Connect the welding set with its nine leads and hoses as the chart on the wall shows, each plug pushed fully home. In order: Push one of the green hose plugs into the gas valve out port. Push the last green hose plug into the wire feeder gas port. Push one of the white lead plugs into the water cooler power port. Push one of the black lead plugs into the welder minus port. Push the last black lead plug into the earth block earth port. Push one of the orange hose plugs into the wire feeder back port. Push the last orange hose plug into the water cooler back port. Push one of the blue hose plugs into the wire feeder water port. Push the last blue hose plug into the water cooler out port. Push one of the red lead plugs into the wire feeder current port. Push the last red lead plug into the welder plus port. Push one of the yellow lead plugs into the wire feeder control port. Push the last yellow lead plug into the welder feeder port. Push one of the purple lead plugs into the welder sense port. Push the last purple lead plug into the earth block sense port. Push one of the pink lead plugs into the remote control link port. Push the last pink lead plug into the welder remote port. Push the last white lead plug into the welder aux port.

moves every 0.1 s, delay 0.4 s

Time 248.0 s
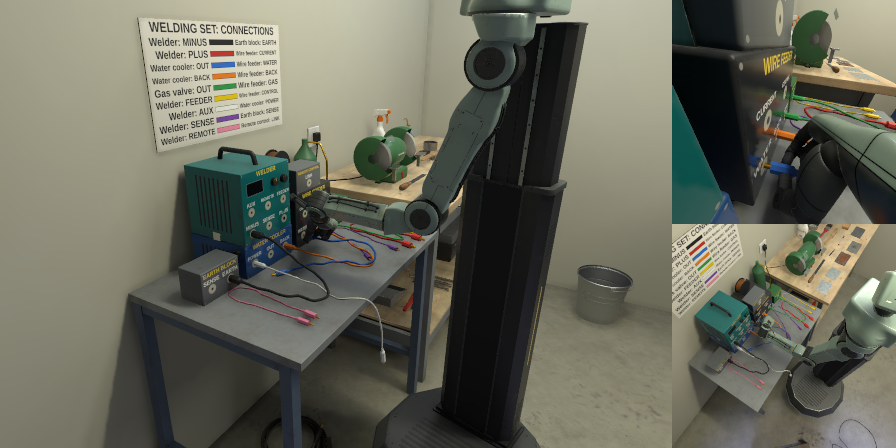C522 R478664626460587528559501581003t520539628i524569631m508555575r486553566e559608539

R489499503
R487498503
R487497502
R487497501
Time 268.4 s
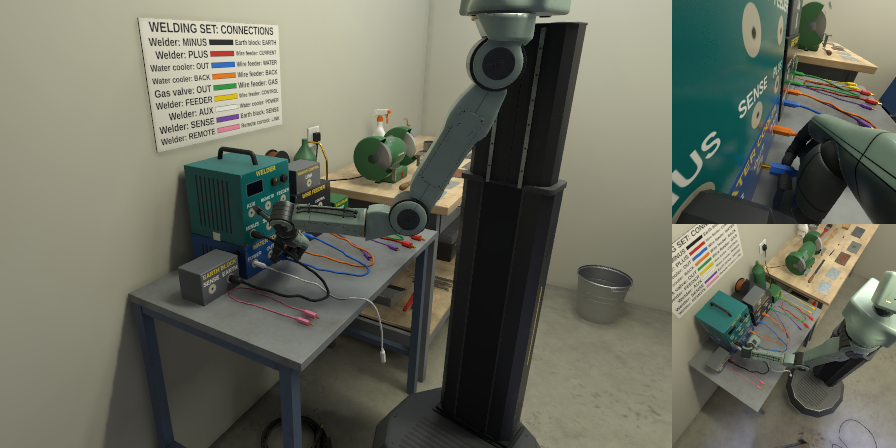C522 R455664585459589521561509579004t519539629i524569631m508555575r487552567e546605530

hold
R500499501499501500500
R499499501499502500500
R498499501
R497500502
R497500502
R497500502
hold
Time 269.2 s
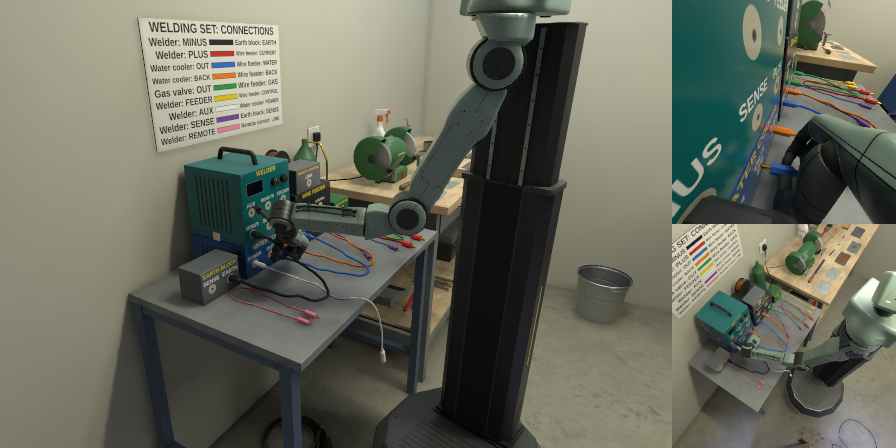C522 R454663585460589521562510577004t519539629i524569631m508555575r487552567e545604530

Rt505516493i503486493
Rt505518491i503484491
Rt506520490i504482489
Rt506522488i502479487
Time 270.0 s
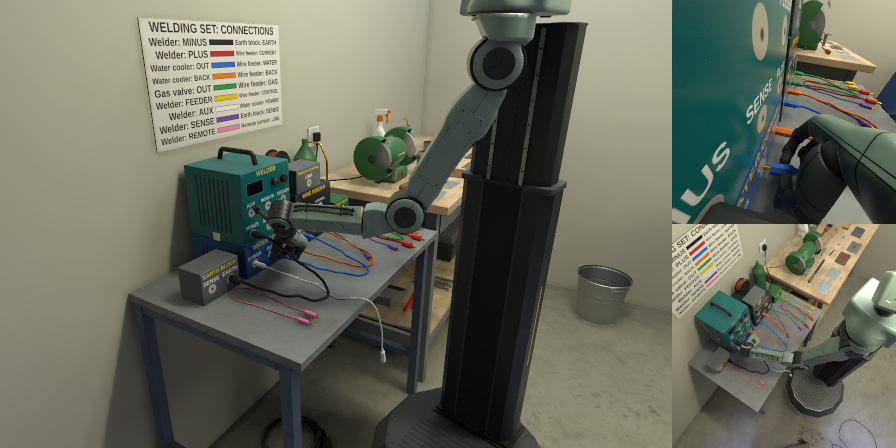C522 R453664586460589521563510577003t518540628i526569631m508555575r487552567e544603531

R499499499500501500500
R499499498500502500500
R498499498
hold
R498499500501496500500
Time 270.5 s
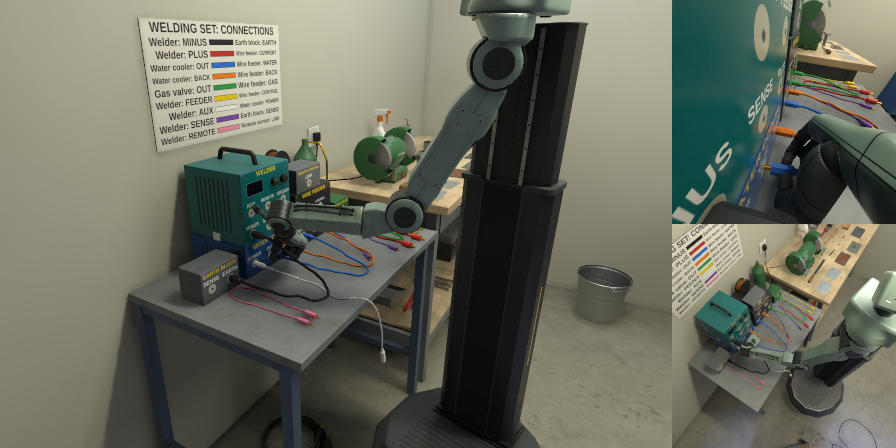C522 R453664586460589521563510577002t518540628i525569631m508555575r487552567e544603531

R496499501501492500500
R493499501500492500500
R489498502500495501500
R487499502
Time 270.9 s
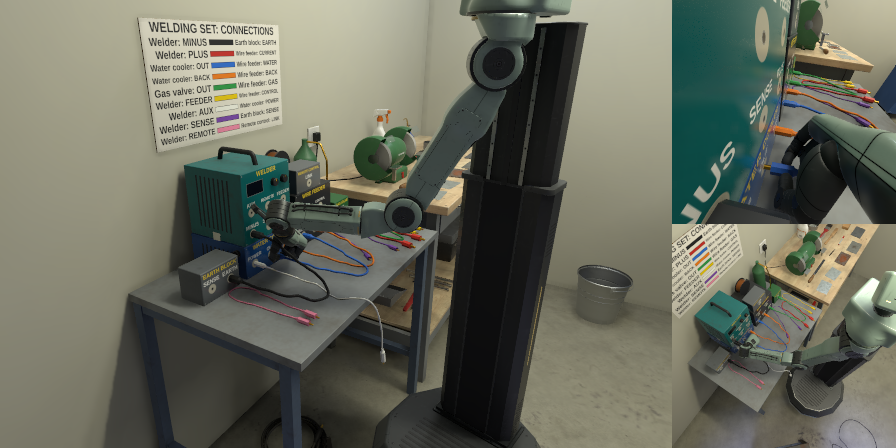C522 R453663586460589522564510577002t518540628i525569631m508555575r487552567e544603531

R487498501
R486497500
R486497500
R487498501
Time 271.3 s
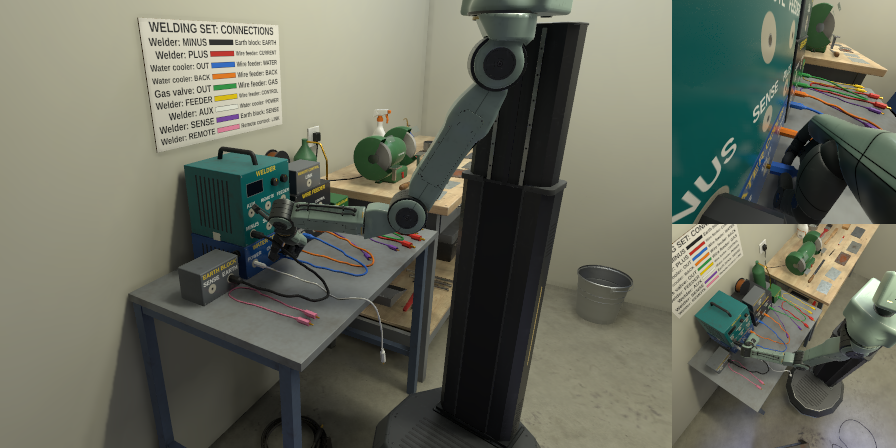C522 R452663587458589519557510582002t519541628i524569631m508555575r487552567e545604531

R488499502
R489499503500498500500
R491499503
R494500502
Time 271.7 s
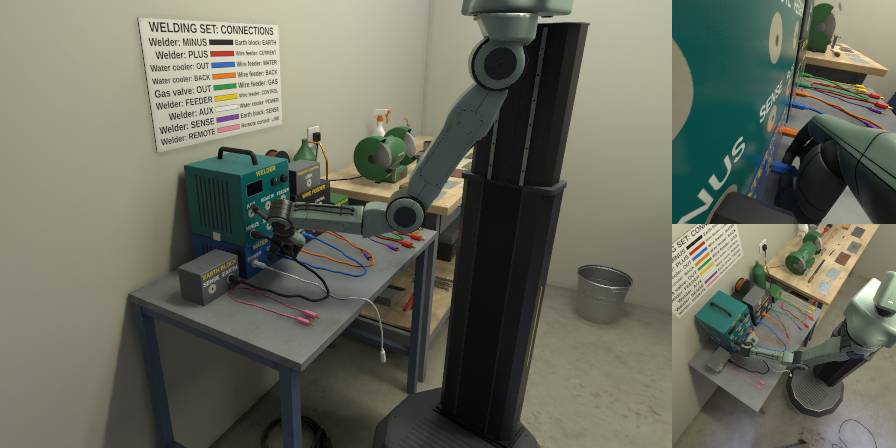C522 R451663587458589519557510581002t518541628i524570631m508555575r487552567e543603531

R497500500
R497499500
hold
hold
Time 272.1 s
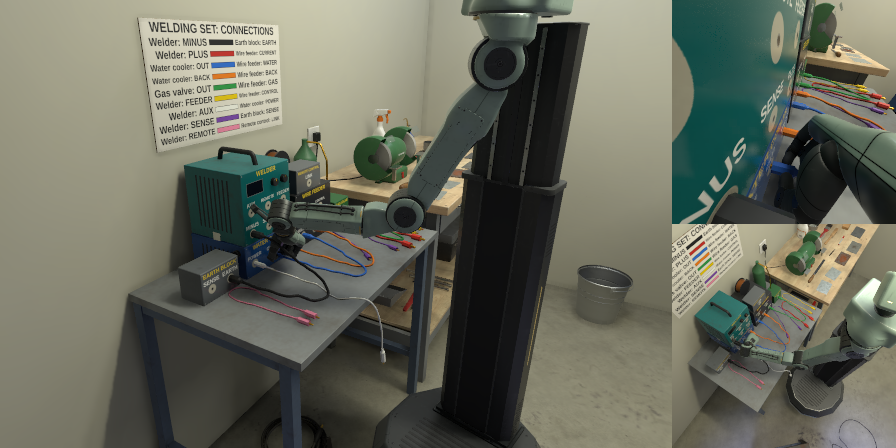C522 R451663587458589519557510582002t518541628i524570631m508555575r487552567e544604531

hold
hold
R497499500
R498499500
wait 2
R497499501
R494498501
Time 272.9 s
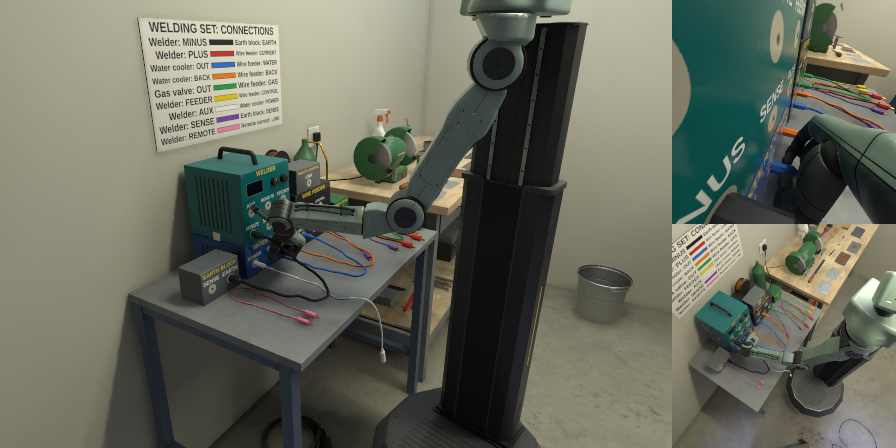C522 R451663587458589518556510582002t519541628i524570631m508555575r487552567e545604531

R491497501
R489497502
R488497501
R488497500
R488496499
R488496499
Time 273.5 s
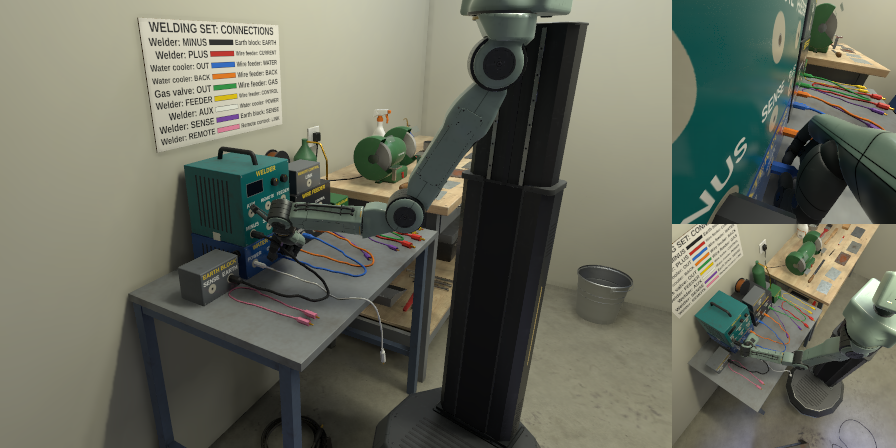C522 R451663587459589519557509582002t519541628i524570631m508555575r487552567e543603531

R488497500
R489498502
R490499504
R491499505
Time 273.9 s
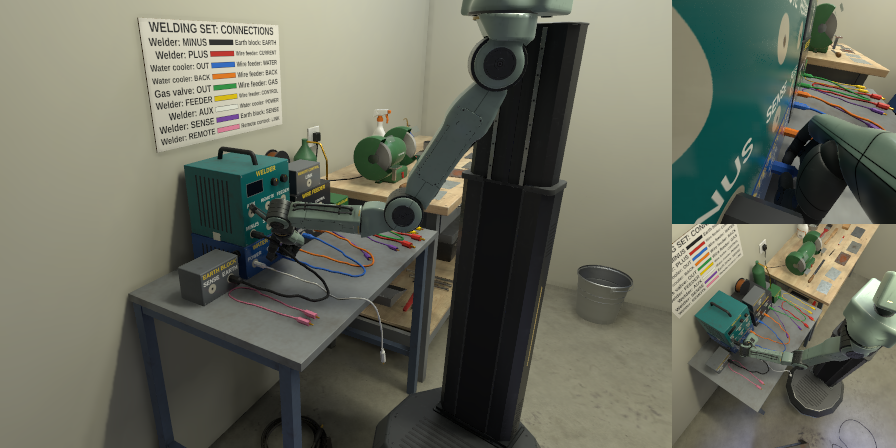C522 R450663587459589519557509581002t519542628i524571631m508555575r487552567e543603531

R492499505
R494500505
R496500503
R498499501
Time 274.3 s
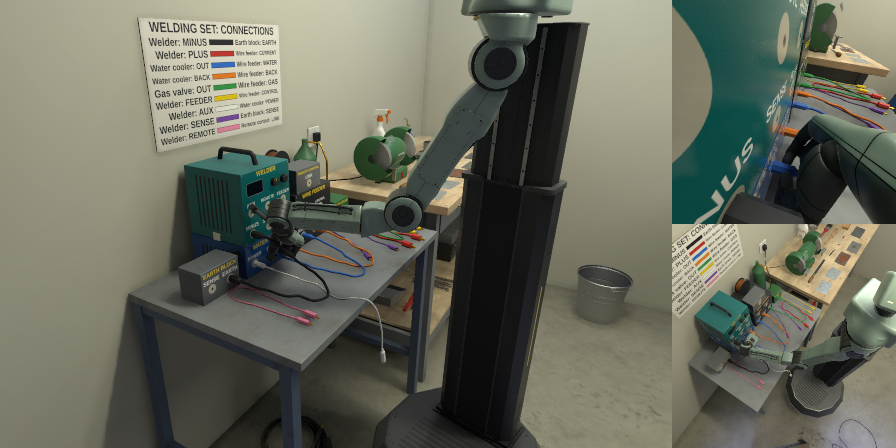C522 R450663587458589519557510582002t518541628i524570631m508555575r487552567e543603531

R498499501
hold
hold
hold
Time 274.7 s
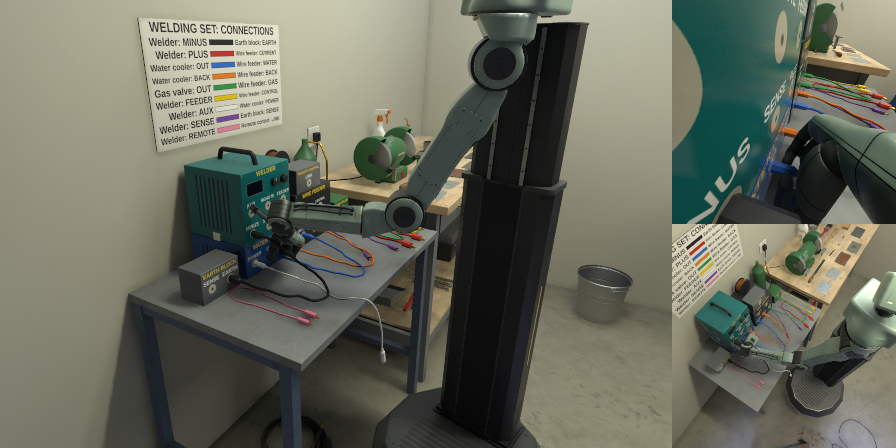C522 R450663587458589519557509582002t519541628i524570631m508555575r487552567e544603531

hold
R499499500
R500499500
R501500500
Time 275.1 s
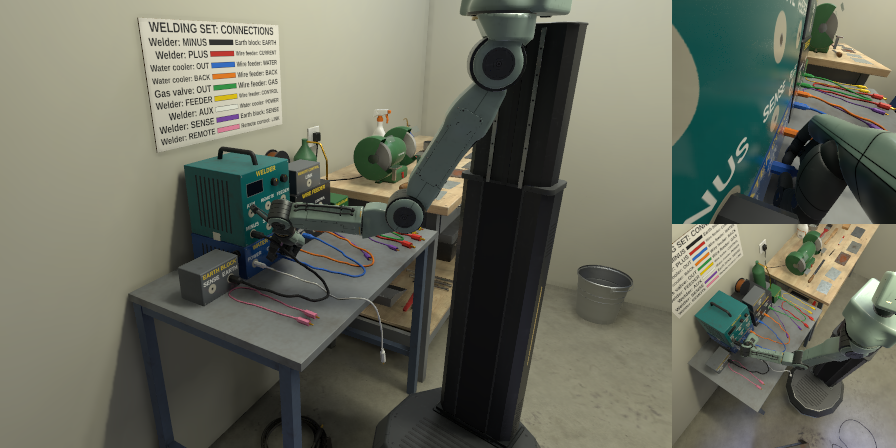C522 R451663587458589519556509582002t519541628i524570631m508555575r487552567e544603531

R502500499
hold
hold
hold
hold
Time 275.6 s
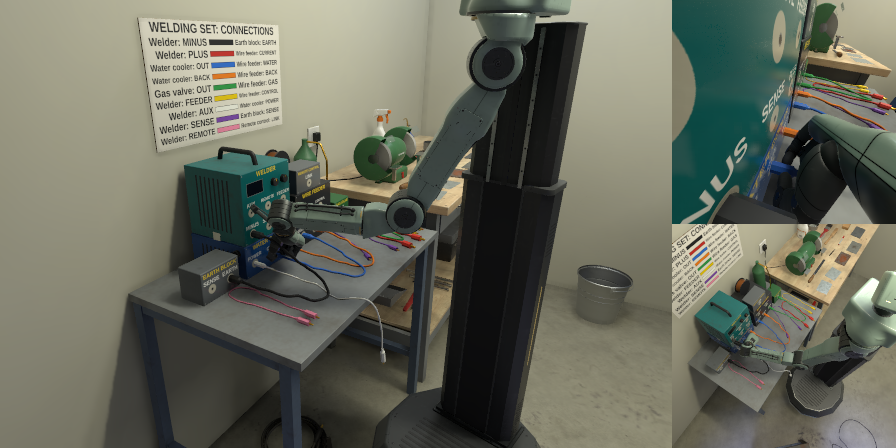C522 R451663587458589519556510582002t520541628i524570631m508555575r487552567e545604531

hold
Rt502513494i502487493
Rt499500500i500499500
Rt500499500i501500500
Ri500501500
Rt501500499
Rt500500499i499501499
Rt500496500i499504499m500500501r500500501
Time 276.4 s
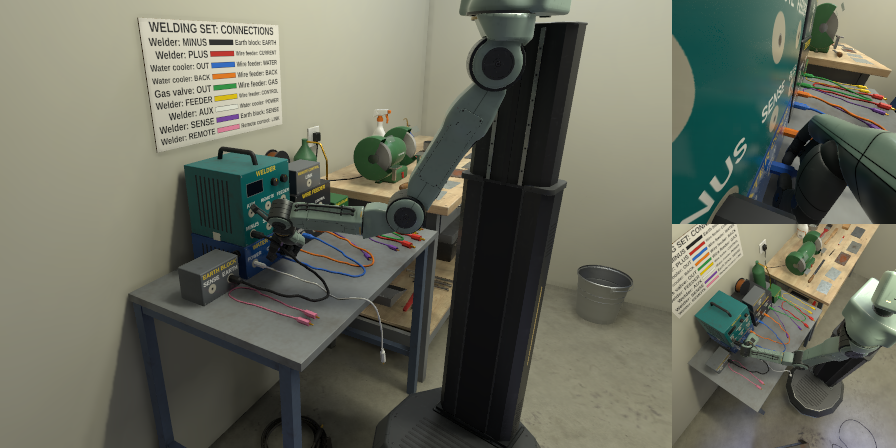C522 R451663587458589518556510582005t519539629i524571631m508555575r487552567e545604531

Rt501492501i499510499m500499506r500498505
Rt502492500m500497509r500496508
Rt502497500i500504500m500498509r500497508
Rt501501499m500500507r500499506
Ri500499500m500501505r500500505
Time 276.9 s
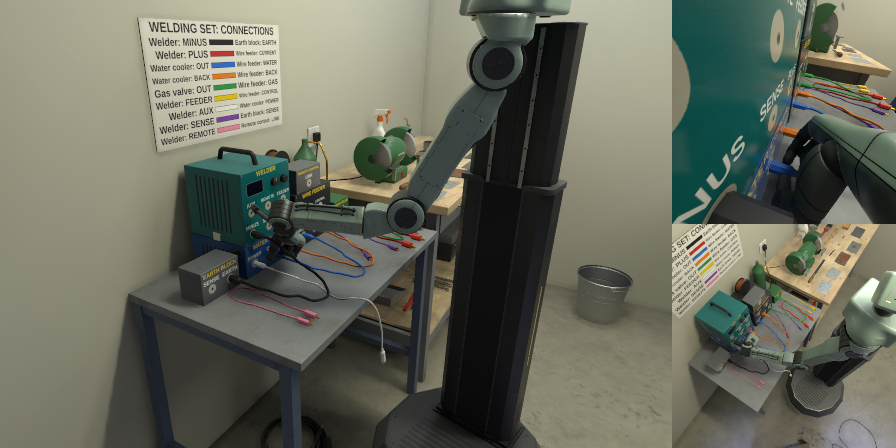C522 R451663587458589518556510582012t520534629i523576630m508554577r487552569e545604531

R501498500
R503495499m500500502
R505490496
R508484492
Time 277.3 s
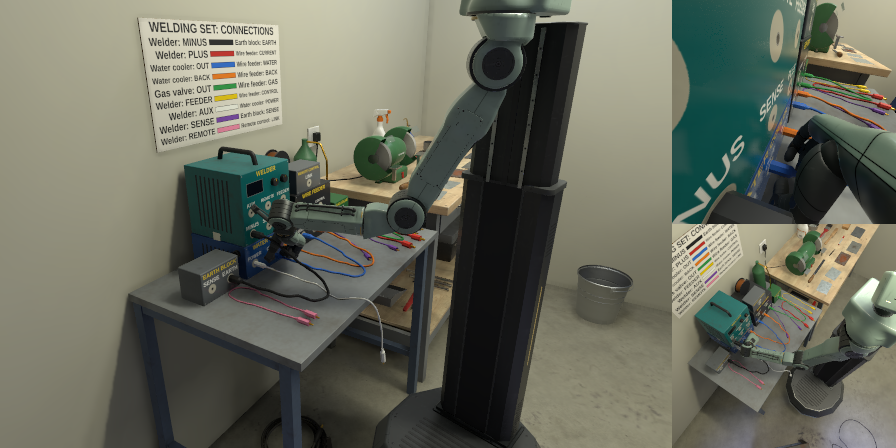C522 R451663587458589518556510582015t522532629i523580630m508553587r487549578e545604531

R510475486
R511467480
R511462475
R511460472500499500500
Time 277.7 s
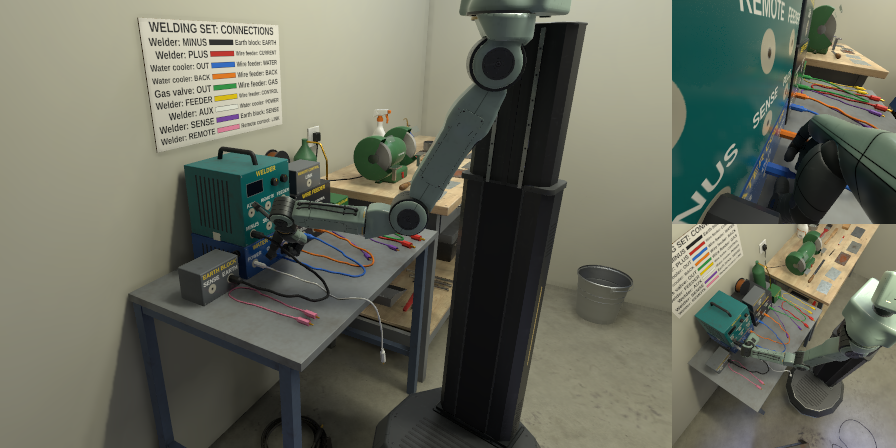C522 R453659585458589518556510582015t522532628i523580630m508553589r487549580e548605530

R514463476500495500500
R517469483500490500500t500498501
R522478493500483499500
R527488505500477499500
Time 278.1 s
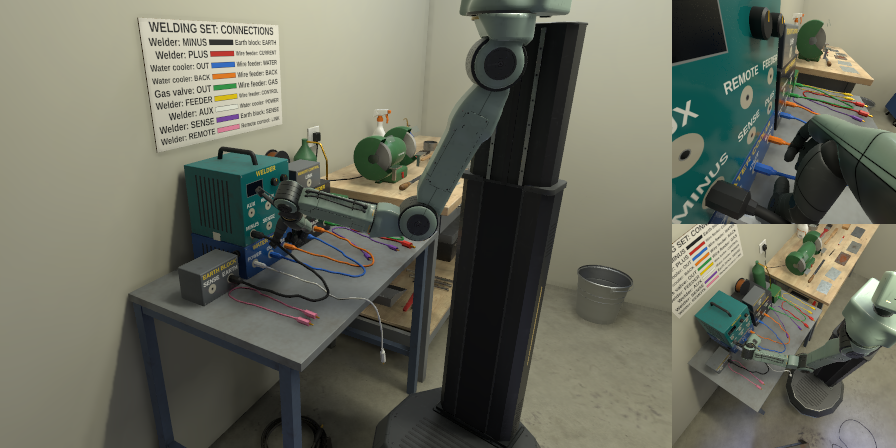C522 R458643575458589518556510583013t522534628i523580630m508553589r487549580e552607526

R529493513500474500500
R530493515501472500500
R529491514501471500500
R527488513501472501500
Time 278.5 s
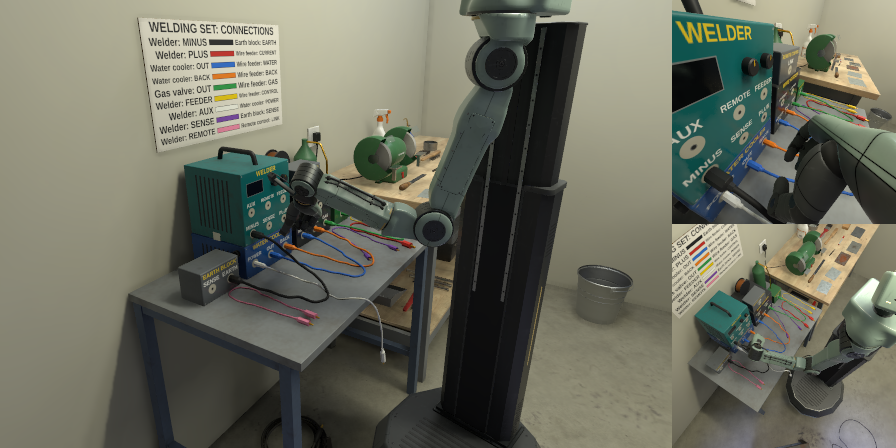C522 R467633571455589508534509594015t522532629i523580630m508553589r487549580e566611525

R525487512502474501500
R524486512502475501500
R523486512501475501500
R522486512501475500500
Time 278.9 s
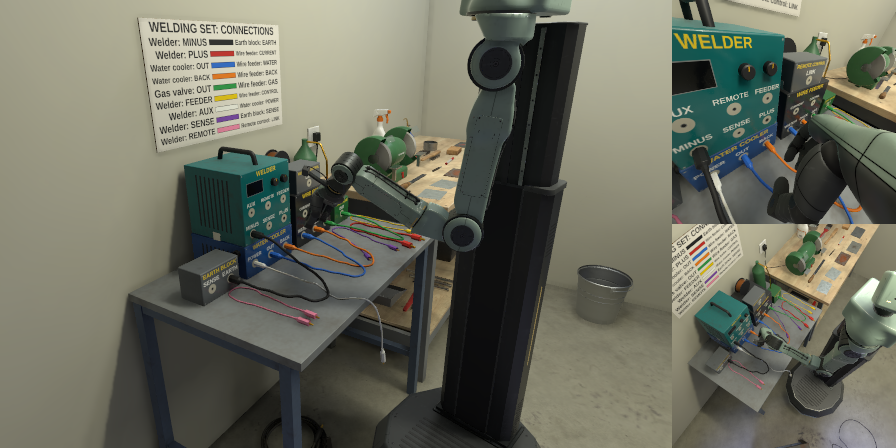C522 R480629576456589489492509599015t522532629i523580630m508553589r487549580e584614523

R522486511501475500500
R521487510501476500500
R520488510501478500500
R515491508500482500500
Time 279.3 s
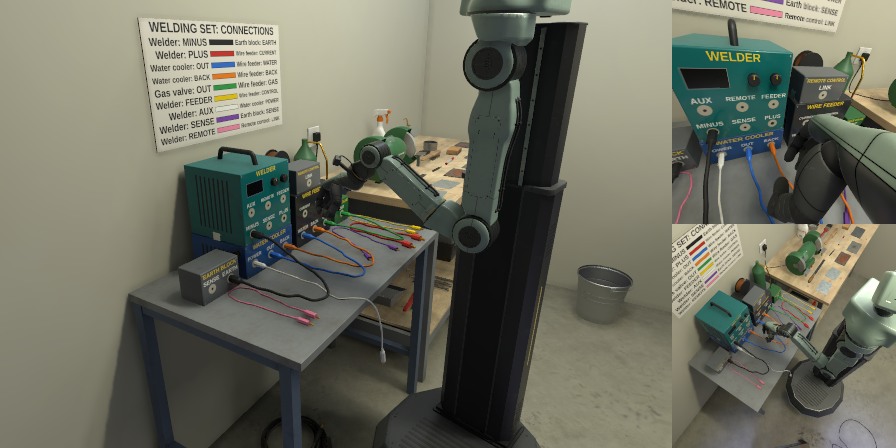C522 R491623580463589475455506589015t522532629i523580630m508553589r487549580e588614522

R510494505500488500500
R505497502500494500500
hold
R500500500
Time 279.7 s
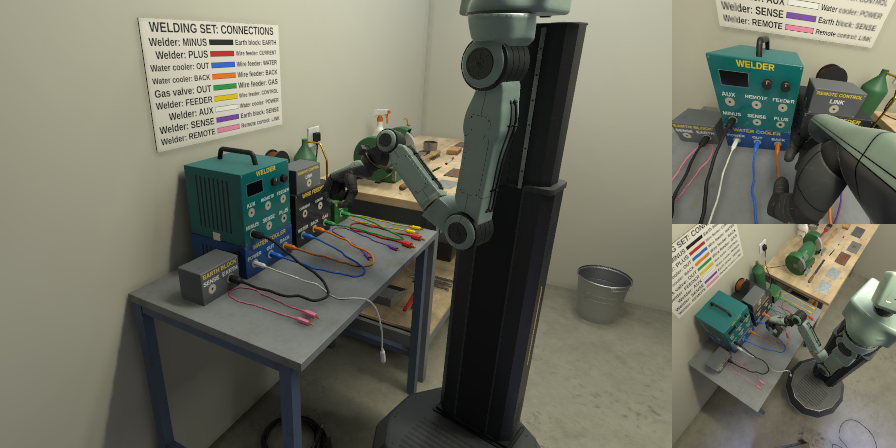C522 R500618583472589465428505570015t522532629i523580630m508553589r487549580e584614527

R500500500500500499500
hold
hold
R500500501 B499500501
